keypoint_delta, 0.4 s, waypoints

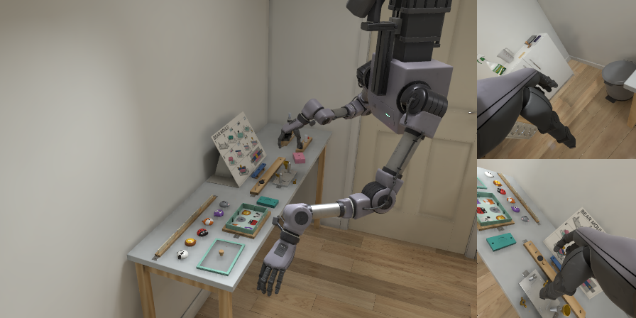R 233 819 1862, -5 100 1, -100 -5 3, 53, tips 15 -2 124, 24 88 125, 5 43 75, -11 40 66, -27 38 60. L 96 931 1041, -2 100 0, 66 1 75, 96, tips 15 12 123, 26 -105 124, 5 -106 125, -16 -106 122, -40 -102 103. Base. Camera 1048, -1 43 90, 100 2 0

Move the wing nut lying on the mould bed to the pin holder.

R502516524446502490507494532t500518484i499484485m500500500r500500500l500500500 L500500500 B500500500
